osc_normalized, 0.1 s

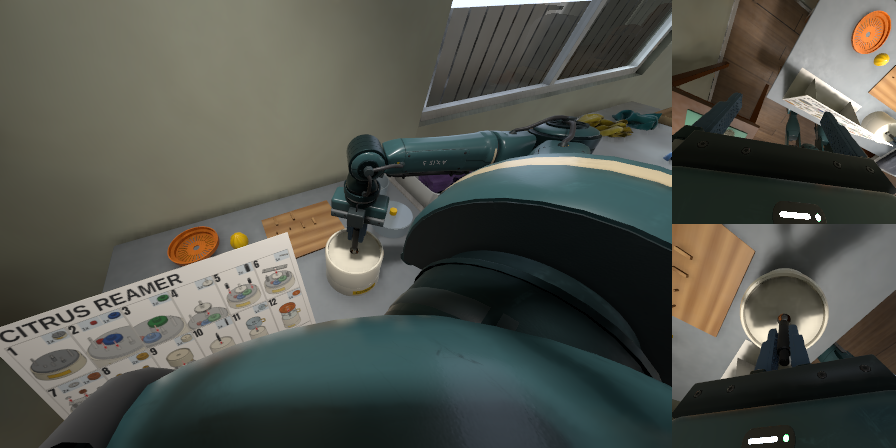R 307 -315 966, 1 1 -100, -85 -52 -1, 15. L 505 314 1252, 0 0 -100, 0 -100 0, 110. Base. Head -42 48. Camera 88 -53 1382, 50 -45 -74, -67 -74 0

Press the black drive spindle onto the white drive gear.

[0.000, 0.000, -0.014, 0.000, 0.000, 0.000, 1.00, 0.000, 0.000, 0.000, 0.000, 0.000, 0.000, -1.00, 0.000, 0.000, 0.000, 0.000, 0.000]
